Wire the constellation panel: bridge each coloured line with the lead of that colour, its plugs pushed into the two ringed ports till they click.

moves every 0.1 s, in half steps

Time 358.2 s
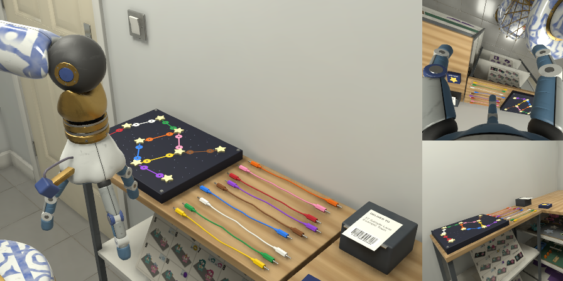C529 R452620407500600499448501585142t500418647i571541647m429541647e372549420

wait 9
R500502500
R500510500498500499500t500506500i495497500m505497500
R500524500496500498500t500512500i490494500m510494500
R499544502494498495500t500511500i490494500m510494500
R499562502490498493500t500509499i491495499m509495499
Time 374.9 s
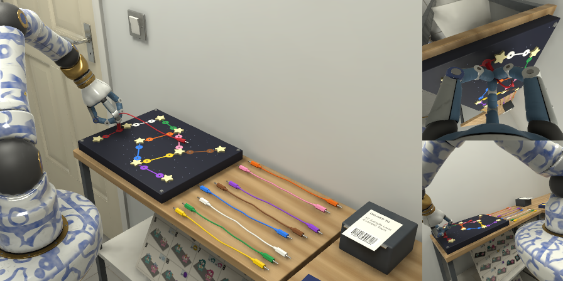C529 R424679602549587501587451503001t500494629i509505632m491504632e381582533

R498520499
R498522499
R500518500
R500516500
R500512500
R500504500
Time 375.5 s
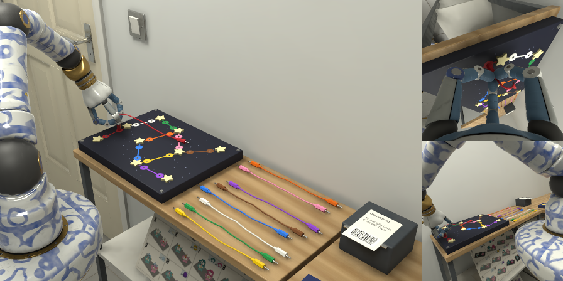C529 R424680602548588501588452503002t500495629i509506632m491506632e382582534

R500496500
R500494500
R500494500
hold
hold
R500496500
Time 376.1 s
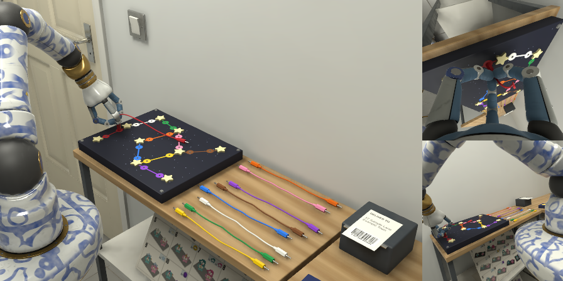C529 R424680602547588500588453504001t500493630i509504633m491504633e383582533

R498494499t500498500i495498495m506498495
R496488499t500488502i506505498m494505498
R491482498t500480503i514510500m486510500
R483472500500498500500t500482503i516511501m484511501
R476460499497494500500i511507502m488507502
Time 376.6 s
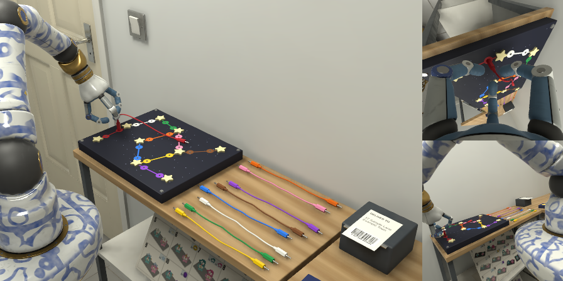C529 R421675602547588501588453505034t500474633i521512632m479512632e382580532

R471436499486482502500t500496500m495503501
R468418499473468503500
R472402497460452503500
R485400496451438506500
R517416490446428509500
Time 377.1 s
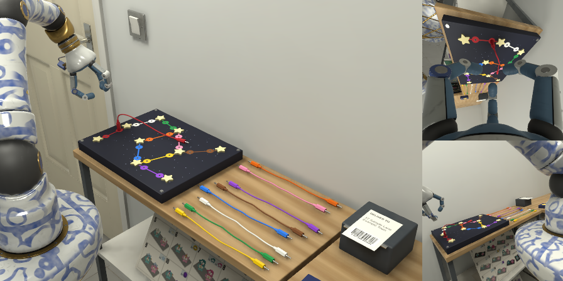C529 R415652601545589492577465553039t500472633i524514633m476514633e385574528

R555440483442424511500
R592468476442424514500
R617490473442426517500
R626510471443426520500
R619530471444426521500
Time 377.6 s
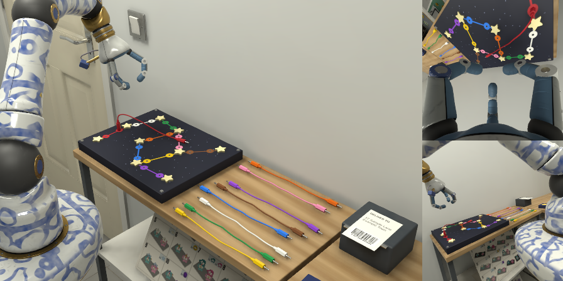C529 R439646594543587477530510595039t500472633i524514633m476514633e401575529

R606554472447426525500
R593574475447428528500
R584590478449430529500
R573596479454436528500
R557588480462448524500
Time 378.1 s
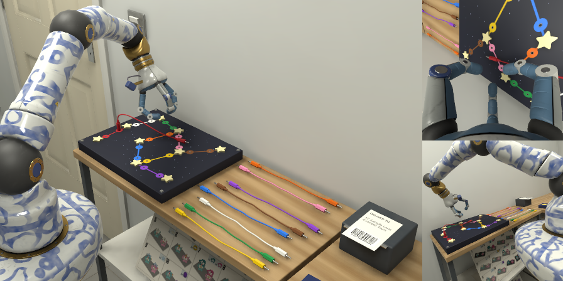C529 R465669586540583462457554572039t500472633i524514633m476514633e417588536

R542572487473462520500
R526548492484476511500
R514526495494488505500
R504510498
hold
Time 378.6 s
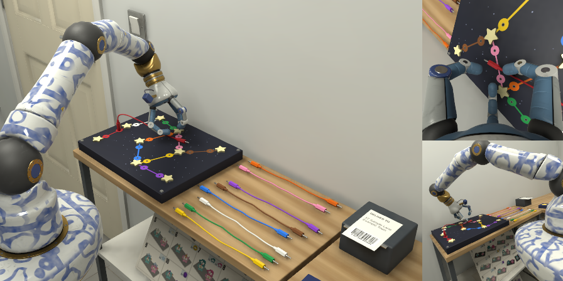C529 R470678584540582459443557559039t500472633i524514633m476514633e422595539

hold
hold
hold
R500504493500510500500t500504500i498498500m503498500
R501510488500518500500t500506500i496497500m504497500
R503514490500518500500m505497500
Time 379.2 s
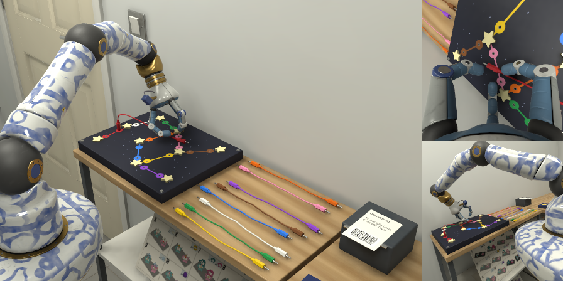C529 R470680583536582456448557563032t500476633i522512633m479512633e423596539

R503516492498516499500t500504500i496498500m505497500
R503520492t500503500i496498500m505497500
R504522495500504500500i496498500m505497500
R502514497t500503500i496498500m505497500
R500508500t500504500i496497500m505497500
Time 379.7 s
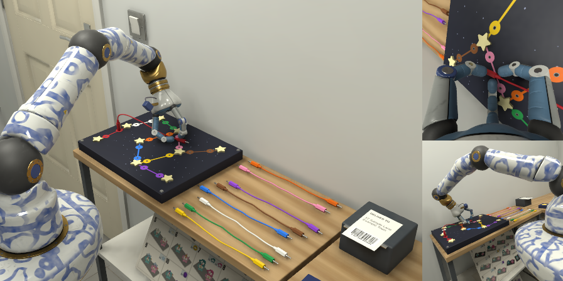C529 R471684581534582453452558566020t500481633i516509633m486508633e424600541

R500504500t500504500i496497500m505497500
R500504500t500504500i496497500m505497500
Rt500504500i495498500m505498500
Rt500505500i495498500m505498500
Rt500505500i497500500m501500500
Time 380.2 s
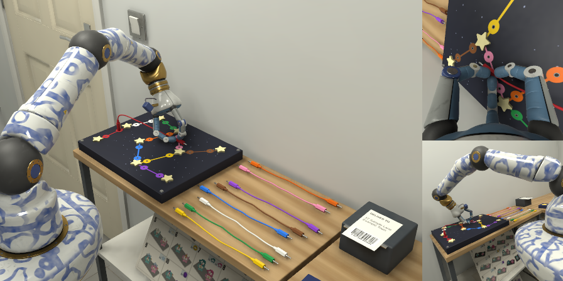C529 R471685581534582454452558566007t500488633i511505633m491504634e424601541

R500500500t500505500i500501500m501501499
R500494500t500501499i497499498m504499497
R500486500t500502498i493497496m508496495
R500478500t500502497i493496495
R498472499t500503498i493497496
